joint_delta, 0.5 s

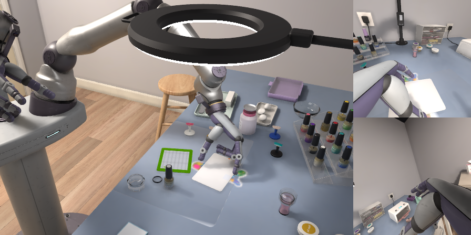R joints -59 20 137 76 -76 13, 404 -44 311, 79 37 -49, 56 -77 32, 106, tips 16 -12 136, 28 115 137, 5 116 138, -18 116 134. L joints 21 47 78 44 21 -35, 632 344 28, 10 -57 -82, -95 -29 8, 58, tips 17 4 137, 27 -105 138, 5 -37 98, -11 -30 88. Camera 1043 -270 641, -59 61 -53, 72 69 0

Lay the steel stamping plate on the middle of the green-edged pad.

L504505496507505487501t500500500i501500500m500500500r500500500
